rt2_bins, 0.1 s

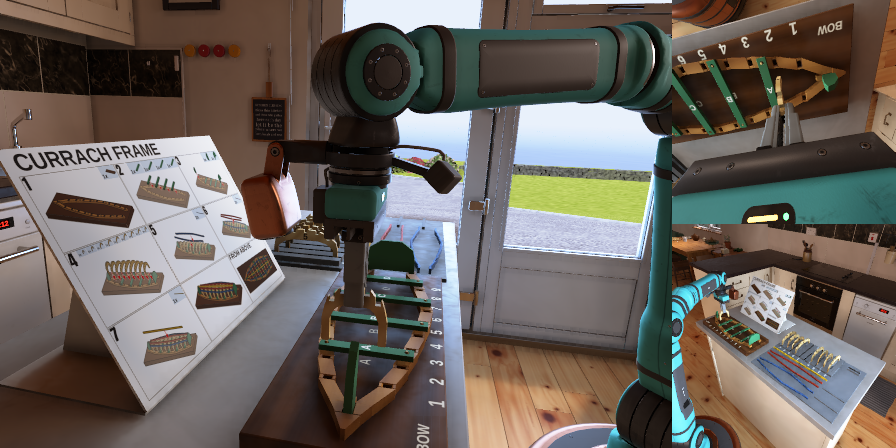R 620 373 124, 0 -1 -100, 5 100 -1, 5. Camera 573 828 309, 15 -96 -23, -99 -16 3

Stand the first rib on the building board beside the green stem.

0 127 135 124 128 128 128 255
